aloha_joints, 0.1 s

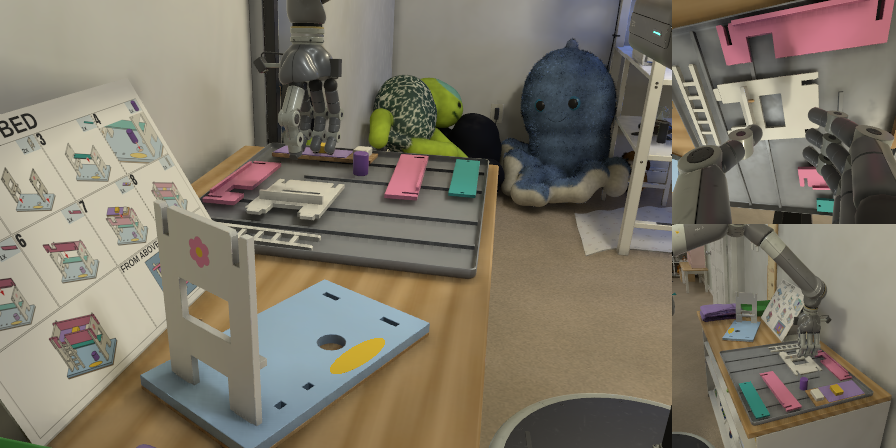R joints -8 65 -36 81 34 64 39, 672 -123 106, -1 14 -99, -23 -96 -13, 58, tips 0 -41 176, 30 40 178, 0 40 178, -30 39 178. Torso joints 836. Base. Camera 415 998 429, 16 -91 -39, -98 -18 1
[-0.143, 1.130, -0.628, 1.419, 0.600, 1.119, 0.689, 0.38, 0.000, -0.041, 0.176, 0.030, 0.040, 0.178, 0.000, 0.040, 0.178, -0.030, 0.039, 0.178, 0.836, 0.000, 0.000, 0.000]

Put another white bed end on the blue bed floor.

[-0.125, 1.145, -0.617, 1.406, 0.580, 1.044, 0.588, 0.38, 0.000, -0.041, 0.176, 0.030, 0.040, 0.178, 0.000, 0.040, 0.178, -0.030, 0.039, 0.178, 0.836, 0.000, 0.000, 0.000]
